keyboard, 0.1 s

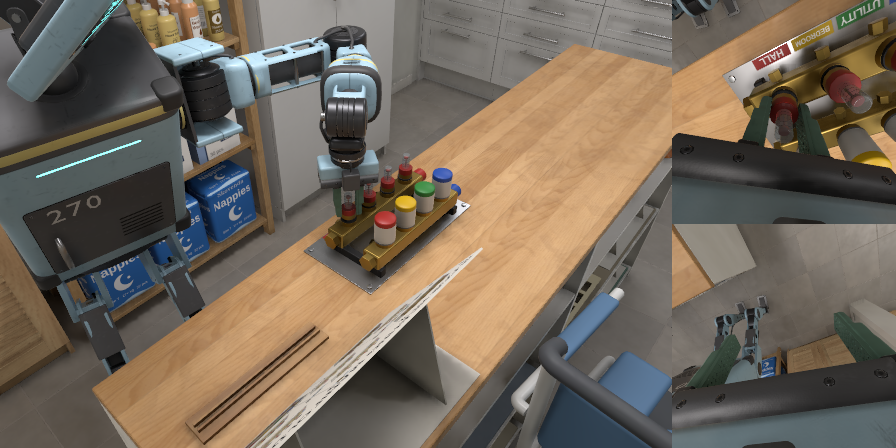R -647 419 370, 0 100 0, -80 0 -59, 110. L 4 667 825, 0 100 0, 99 0 16, 29. Base. Camera 763, -2 65 76, 100 3 0

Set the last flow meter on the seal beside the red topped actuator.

L> f1 z11
